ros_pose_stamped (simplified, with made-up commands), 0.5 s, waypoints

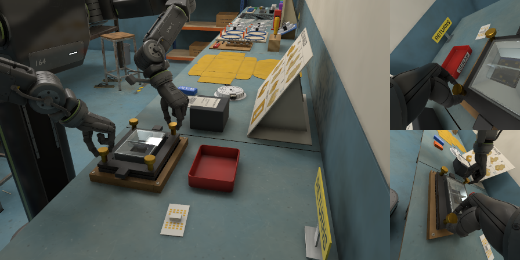R 423 -156 78, 1 -1 -100, 39 92 -1, 10, tips 13 24 104, 13 57 105, 6 36 54, -8 34 49, -18 34 44. L 500 43 77, 0 0 -100, -98 20 0, 11, tips 10 -22 104, 13 -55 105, 5 -37 54, -8 -34 48, -18 -34 44. Base. Camera 929 -600 473, -43 77 -47, 87 49 -1
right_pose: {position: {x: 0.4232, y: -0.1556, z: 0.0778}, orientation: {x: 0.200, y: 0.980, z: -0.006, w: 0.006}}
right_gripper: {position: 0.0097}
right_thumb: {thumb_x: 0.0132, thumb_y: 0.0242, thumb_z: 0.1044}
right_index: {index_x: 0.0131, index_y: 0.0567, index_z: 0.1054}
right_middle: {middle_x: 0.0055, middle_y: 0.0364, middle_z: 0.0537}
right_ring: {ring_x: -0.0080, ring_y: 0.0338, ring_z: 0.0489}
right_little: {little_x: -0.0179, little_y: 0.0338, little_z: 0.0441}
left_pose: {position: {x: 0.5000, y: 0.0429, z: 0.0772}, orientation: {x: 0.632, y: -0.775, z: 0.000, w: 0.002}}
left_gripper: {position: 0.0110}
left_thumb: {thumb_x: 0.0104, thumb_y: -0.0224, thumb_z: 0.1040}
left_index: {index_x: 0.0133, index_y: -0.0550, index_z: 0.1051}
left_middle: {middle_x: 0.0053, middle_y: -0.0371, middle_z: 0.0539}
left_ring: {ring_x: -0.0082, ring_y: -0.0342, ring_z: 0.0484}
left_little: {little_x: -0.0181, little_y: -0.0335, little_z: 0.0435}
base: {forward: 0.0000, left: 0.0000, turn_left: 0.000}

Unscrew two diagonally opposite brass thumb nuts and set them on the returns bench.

right_pose: {position: {x: 0.4228, y: -0.1555, z: 0.0778}, orientation: {x: -0.318, y: 0.948, z: 0.000, w: 0.001}}
right_gripper: {position: 0.0000}
right_thumb: {thumb_x: 0.0128, thumb_y: 0.0358, thumb_z: 0.1012}
right_index: {index_x: 0.0153, index_y: 0.0408, index_z: 0.1004}
right_middle: {middle_x: 0.0055, middle_y: 0.0374, middle_z: 0.0531}
right_ring: {ring_x: -0.0085, ring_y: 0.0352, ring_z: 0.0469}
right_little: {little_x: -0.0181, little_y: 0.0355, little_z: 0.0424}
left_pose: {position: {x: 0.5001, y: 0.0408, z: 0.0783}, orientation: {x: 0.935, y: -0.355, z: -0.003, w: 0.001}}
left_gripper: {position: 0.0000}
left_thumb: {thumb_x: 0.0162, thumb_y: -0.0359, thumb_z: 0.1008}
left_index: {index_x: 0.0149, index_y: -0.0425, index_z: 0.1010}
left_middle: {middle_x: 0.0053, middle_y: -0.0380, middle_z: 0.0522}
left_ring: {ring_x: -0.0082, ring_y: -0.0350, ring_z: 0.0476}
left_little: {little_x: -0.0183, little_y: -0.0354, little_z: 0.0429}
base: {forward: 0.0001, left: -0.0001, turn_left: 0.000}
